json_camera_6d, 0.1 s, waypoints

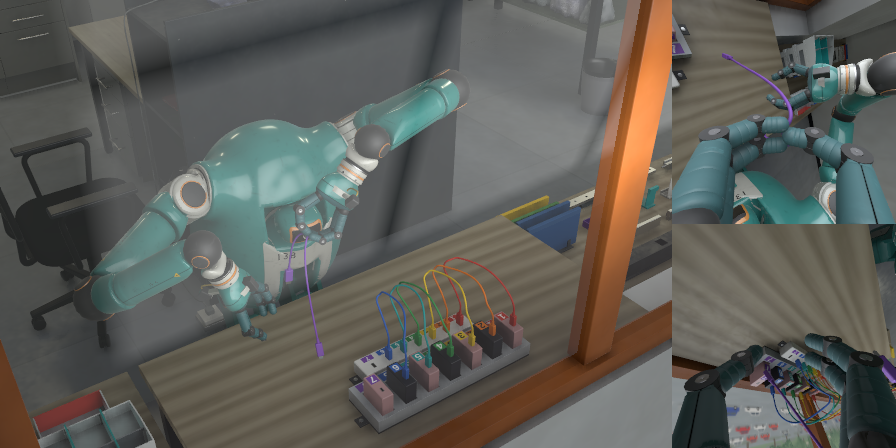R -148 201 1604, 43 65 62, 12 -72 68, 46, tips 0 -32 146, 12 31 146, -12 31 147. L -59 28 1586, -56 82 9, -76 -47 -44, 0, tips 0 7 129, 12 -4 130, -12 -4 130. Base. Camera 1233, -4 -83 -55
{"right": {"position": [-0.148, 0.201, 1.604], "rotation": [-0.894, 0.223, 0.389, 0.117, -0.723, 0.681], "gripper": 0.046, "thumb": [0.000, -0.032, 0.146], "index": [0.012, 0.031, 0.146], "middle": [-0.012, 0.031, 0.147]}, "left": {"position": [-0.059, 0.028, 1.586], "rotation": [0.319, 0.319, -0.892, -0.762, -0.473, -0.442], "gripper": 0.000, "thumb": [0.000, 0.007, 0.129], "index": [0.012, -0.004, 0.130], "middle": [-0.012, -0.004, 0.130]}, "base": [0.000, 0.000, 0.000]}

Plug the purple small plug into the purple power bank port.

{"right": {"position": [-0.148, 0.201, 1.605], "rotation": [-0.893, 0.221, 0.393, 0.121, -0.722, 0.681], "gripper": 0.046, "thumb": [0.000, -0.032, 0.146], "index": [0.012, 0.030, 0.146], "middle": [-0.012, 0.030, 0.147]}, "left": {"position": [-0.059, 0.027, 1.587], "rotation": [0.312, 0.324, -0.893, -0.762, -0.476, -0.439], "gripper": 0.000, "thumb": [0.000, -0.004, 0.121], "index": [0.012, 0.006, 0.124], "middle": [-0.012, 0.005, 0.124]}, "base": [0.000, 0.000, 0.000]}
